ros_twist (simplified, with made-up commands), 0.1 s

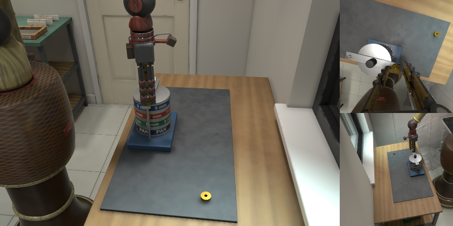R 509 -27 227, 0 0 -100, 28 -96 0, 42. Base. Camera 696 -813 709, -12 81 -57, 99 13 -3

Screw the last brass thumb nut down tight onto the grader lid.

twist: {linear: {x: 0.122, y: -0.123, z: 0.042}, angular: {x: 0.00, y: -0.04, z: 1.27}}
gripper: {position: 0.048}
cmd_vel: {linear: {x: 0.000, y: 0.000}, angular: {z: 0.00}}
